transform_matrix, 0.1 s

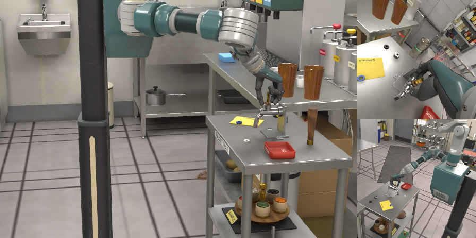R 507 -13 124, 3 1 -100, 94 34 4, 30, tips 15 24 124, 23 69 125, 6 69 125, -10 40 66, -21 39 60. Base. Camera 115 -1923 652, 4 95 -30, 100 -4 1
matrix: -0.340 0.940 0.034 0.507 0.940 0.340 0.013 -0.013 0.001 0.037 -0.999 0.124; gripper: 0.030; thumb: 0.015 0.024 0.124; index: 0.023 0.069 0.125; middle: 0.006 0.069 0.125; ring: -0.010 0.040 0.066; little: -0.021 0.039 0.060
base: 0.000 0.000 0.000

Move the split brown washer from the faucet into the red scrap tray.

matrix: -0.348 0.937 0.033 0.506 0.937 0.348 0.014 -0.014 0.002 0.036 -0.999 0.124; gripper: 0.024; thumb: 0.015 0.028 0.124; index: 0.023 0.065 0.125; middle: 0.006 0.065 0.125; ring: -0.010 0.040 0.065
